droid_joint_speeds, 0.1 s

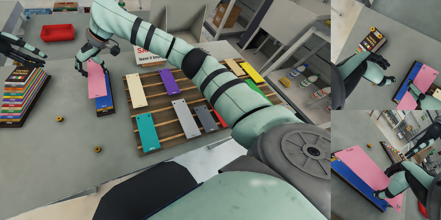R joints 86 28 -48 70 113 -86 -8, 591 33 81, 3 0 -100, 10 99 1, 53, tips 14 5 104, 18 70 105, 4 71 106. L joints 130 51 -128 69 -57 77 -112, 621 161 148, -18 -70 -69, -33 -62 72, 30, tips 13 -18 104, 20 -60 106, 5 -61 105. Torso joints 176. Base. Head -26 49. Camera 172 -33 425, 42 -29 -86, -42 -90 9

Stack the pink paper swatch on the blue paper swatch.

[-0.05, 0.02, 0.00, 0.05, -0.03, 0.02, -0.01, 0.52, 0.000, 0.000, 0.000, 0.000, 0.000, 0.000, 0.000, 0.000, 0.000, 0.00, 0.00, 0.00, 0.00, 0.00, 0.00, 0.00, 0.63, 0.000, 0.000, 0.000, 0.000, 0.000, 0.000, 0.000, 0.000, 0.000, 0.000, 0.000, 0.000, 0.00, 0.00, 0.00]
